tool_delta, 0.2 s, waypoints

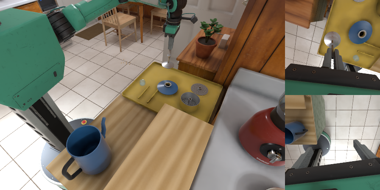R -320 254 -29, 0 100 0, -40 0 -92, 110. L 141 417 728, 1 100 0, -40 0 -92, 7. Base. Camera 1459, -1 74 67, 100 2 0

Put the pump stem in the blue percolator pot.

R500500500 L500503448500500500493 B500500500
